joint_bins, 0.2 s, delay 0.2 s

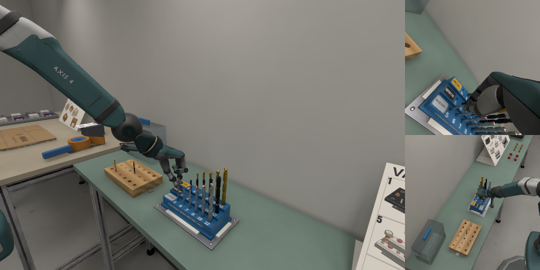R joints 38 15 125 -4 -22, 470 -315 115, -2 -27 -96, 94 -34 8, 0, tips 15 39 125, 16 54 126, 7 44 67. Torso joints 618. Base. Camera 15 -613 460, 85 40 -33, 43 -90 2

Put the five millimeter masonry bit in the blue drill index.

128 129 128 127 128 0 128 128 128 128 128 128 128 128 128 128 128 128 128
